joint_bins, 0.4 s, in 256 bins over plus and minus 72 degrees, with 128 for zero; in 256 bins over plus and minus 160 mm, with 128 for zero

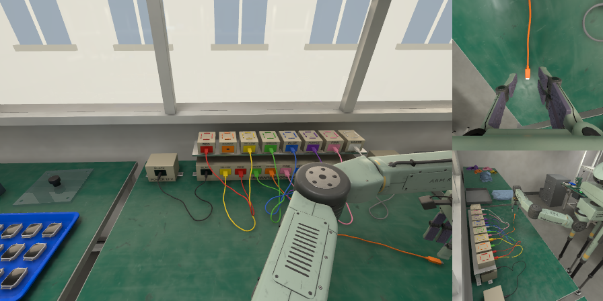R joints 7 96 86 68 -96 -92 21, 694 -434 70, -1 -7 -100, 99 -13 0, 40. Torso joints 594. Base. Camera 242 22 565, 82 21 -54, 25 -97 0

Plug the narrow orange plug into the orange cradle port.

128 124 132 129 130 134 129 49 128 128 128 128
